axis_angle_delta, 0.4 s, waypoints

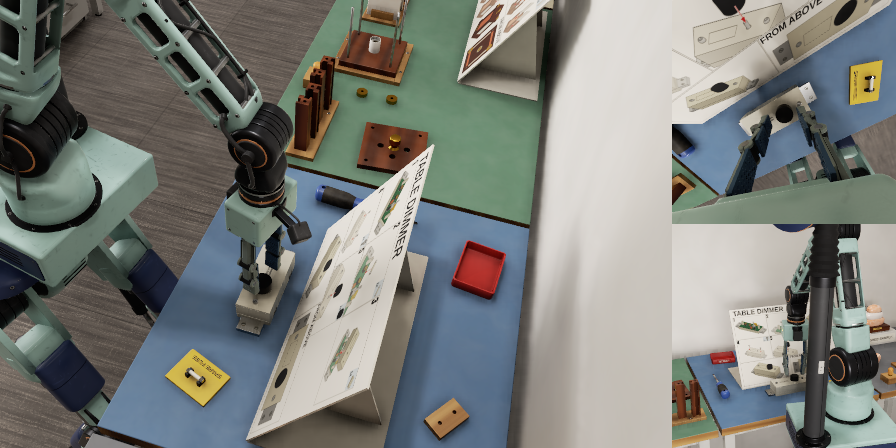R 384 66 935, -1 0 -100, -7 -100 0, 46. Base. Camera 710 -442 1750, -25 61 -76, 89 46 7

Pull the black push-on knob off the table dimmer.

position: 0.0 0.0 -1.9; rotation: 0.19 -0.98 -0.03 0.2
base: 0.0 0.0 0.0
